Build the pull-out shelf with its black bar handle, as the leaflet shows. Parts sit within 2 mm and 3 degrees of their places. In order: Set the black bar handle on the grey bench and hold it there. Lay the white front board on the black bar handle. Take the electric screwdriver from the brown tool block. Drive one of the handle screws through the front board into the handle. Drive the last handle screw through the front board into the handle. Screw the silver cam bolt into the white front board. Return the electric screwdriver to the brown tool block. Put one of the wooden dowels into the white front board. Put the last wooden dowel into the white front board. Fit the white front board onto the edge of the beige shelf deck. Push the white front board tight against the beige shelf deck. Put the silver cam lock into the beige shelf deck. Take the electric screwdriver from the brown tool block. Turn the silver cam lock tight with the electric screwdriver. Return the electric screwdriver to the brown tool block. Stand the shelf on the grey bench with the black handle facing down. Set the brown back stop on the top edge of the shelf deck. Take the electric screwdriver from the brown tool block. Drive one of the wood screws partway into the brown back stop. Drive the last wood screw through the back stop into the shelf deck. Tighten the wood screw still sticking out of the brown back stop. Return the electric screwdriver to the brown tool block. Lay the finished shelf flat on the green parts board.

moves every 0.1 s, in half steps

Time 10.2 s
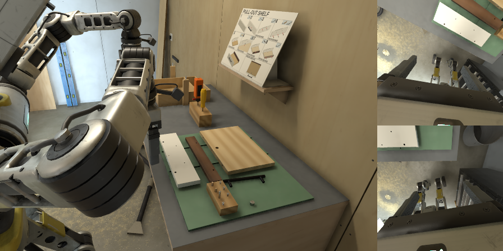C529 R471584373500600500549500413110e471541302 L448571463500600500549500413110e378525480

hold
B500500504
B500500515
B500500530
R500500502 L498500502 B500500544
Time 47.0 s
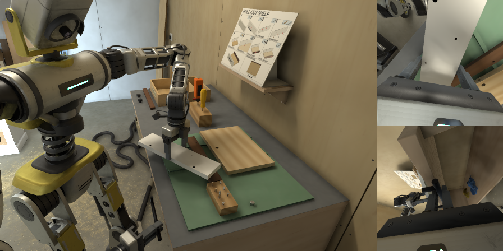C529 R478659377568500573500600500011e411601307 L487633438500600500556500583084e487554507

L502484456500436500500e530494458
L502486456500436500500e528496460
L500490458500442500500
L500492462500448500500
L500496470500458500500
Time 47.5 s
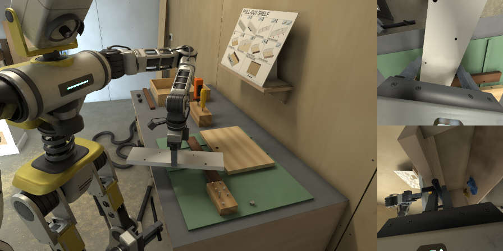C529 R478659377568500573500600500011e411601307 L488631427499600501504499600084e495553496

L502498474498464500500
L500498472498458500500
L500498466500450500500
L502498460502446500500
L500498460500444500500
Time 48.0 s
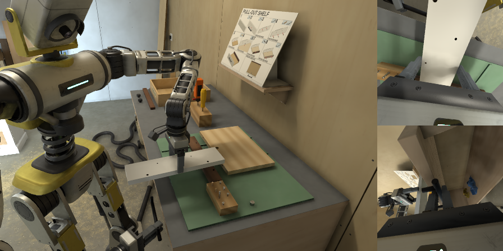C529 R478659377568500573500600500011e411601307 L488631418499600500460499591084e498556487

L500498466500452500500e512502466
L500498472500460500500e510498472
L502498472500462498500
L502500470500458498500
L500504464500448500500
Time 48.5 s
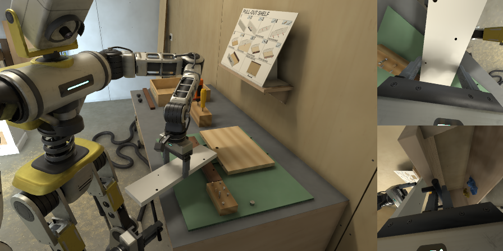C529 R478659377568500573500600500011e411601306 L488631410500600500429500570084e501557479

L500510458500440500500
L500514456500438500500
L499518454498438500500
L500520456498438500500
L502520456500438500500e499520454
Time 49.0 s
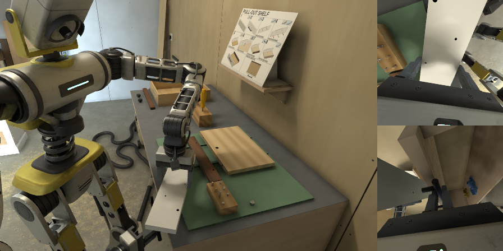C529 R478659377568500573500600500011e411601306 L488636397500600500401500512084e502563467

L502520458500440500500e500514458
L500520462500446500500
L500514472500458500500
L500508480500472500500
L500504490500486500500
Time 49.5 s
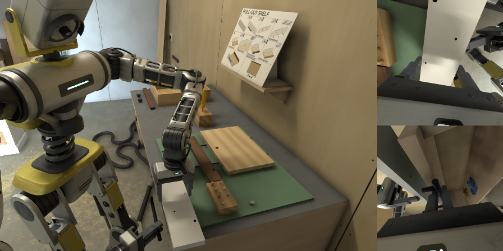C529 R478659377568500573500600500011e411601306 L488641389499600500404500472084e502568458

hold
hold
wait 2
L500498500500498500500
hold
hold
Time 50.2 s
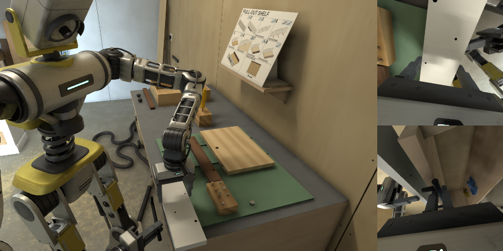C529 R478659377568500573500600500011e411601306 L488641389500600500404500470084e502568457

L476500492500502498500
L452506485
L444512483498502498500
L450516485
L468522490
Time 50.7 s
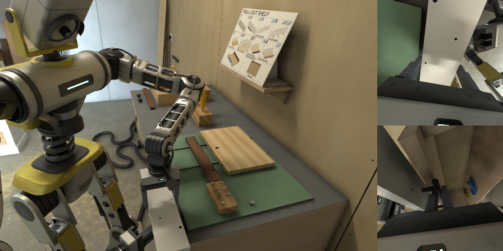C529 R478659377568500573500600500011e411601306 L477644385501600499404501471084e500571452

L488526496
L498524500
L500516500
hold
hold
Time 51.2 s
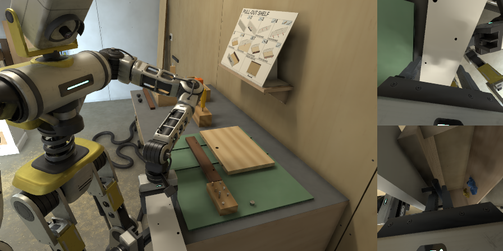C529 R478659377568500573500600500011e411601306 L476649385501600499404501471084e499575451

hold
L500500500500502500510
L500500500500500500507
L500500500500500500500
hold
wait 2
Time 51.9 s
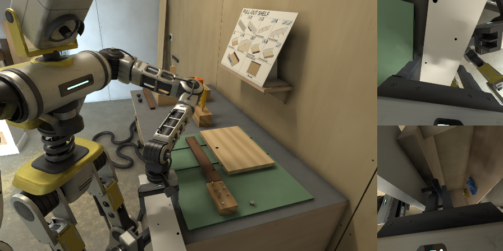C529 R478660377568500573500600500011e411601306 L476649385501600499404501472091e499575451

L500476502
L502452506e510466508
L514448526e512462530
L529458552
L543466578
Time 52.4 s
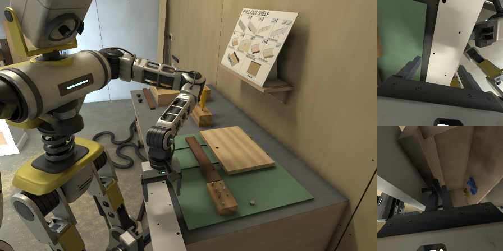C529 R478659377568500573500600500011e411601307 L480639391501600499404501472091e502568458

L553468595
L557470603
L557472603
L557470603e469464610
L557470605
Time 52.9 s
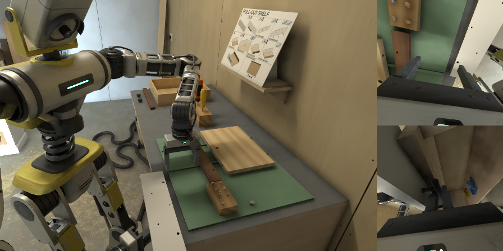C529 R478659377568500573500600500011e411601307 L495631418501600499404500472091e497559489

L553470607502500500500
L549470607502500500478
L541472602
L535474594
L527478578
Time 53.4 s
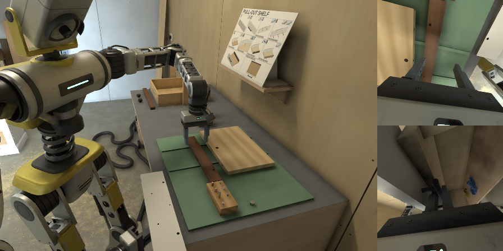C529 R478659377568500573500600500011e411601307 L508623447501600499404500472069e482554514

L521482564
L521482572
L523476588
L523472604
L523470610
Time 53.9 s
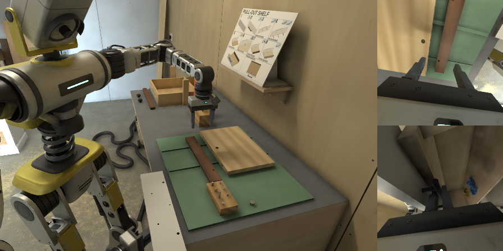C529 R478659377568500573500600500011e411601307 L514617470501600499404501472069e467553525

L517474598
L513478584502502500500
L509482572
L507482570
L507478586
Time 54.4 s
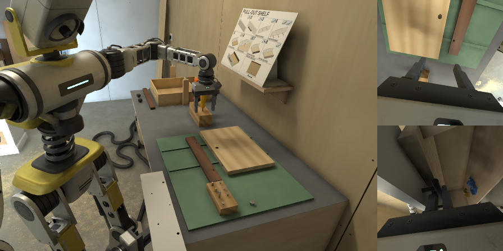C529 R478659377568500573500600500011e411601307 L517610493501600499404500473069e455553531

Re502500500 L505472604e462510512
L501472614
L497472616
L493470618
L491470618
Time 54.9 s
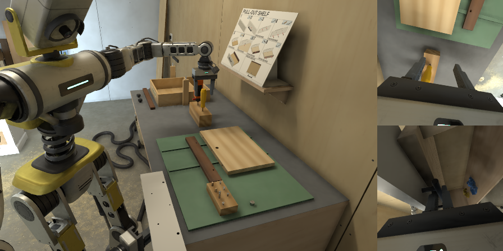C529 R478659377568500573500600500011e411601307 L517603520501600499404500473069e446554534

L489470620
L489470618
L489472610
L491474600
L493480578
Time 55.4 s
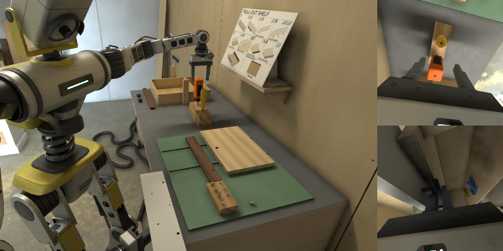C529 R478659377568500573500600500011e411601307 L514595555501600499404500473069e446553534

L497488552
L500494526
hold
hold
L500500500
